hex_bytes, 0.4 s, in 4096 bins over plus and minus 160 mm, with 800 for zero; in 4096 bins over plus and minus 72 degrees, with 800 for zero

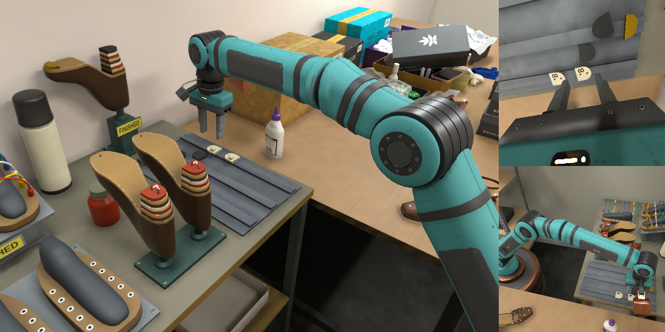R -85 540 936, 0 100 0, -81 0 59, 47. Base. Camera 622, 2 57 82, 100 -3 0

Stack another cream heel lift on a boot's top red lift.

7E680888D80080080093B800800800
